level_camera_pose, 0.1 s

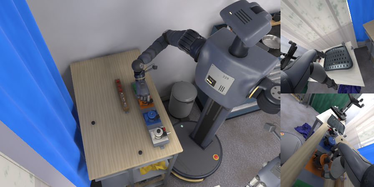R 29 1133 757, -1 100 -2, 30 -1 -95, 19, tips 16 23 106, 17 70 107, 7 44 73, -10 40 64, -22 40 57. L 405 799 189, 0 100 0, 75 0 66, 96, tips 15 12 123, 21 -106 124, 4 -106 125, -13 -107 122, -28 -104 102. Base. Camera 1199, 0 82 57, 100 0 0
R507783439499600498530499405019t500500500i500500500m500500500r500500500l500500500 L601700297500600500575500566096t500500500i500500500m500500500r500500500l500500500 B500500500

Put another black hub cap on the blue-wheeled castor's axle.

R507779436499600498529499404019m500500501r500500501l501500502
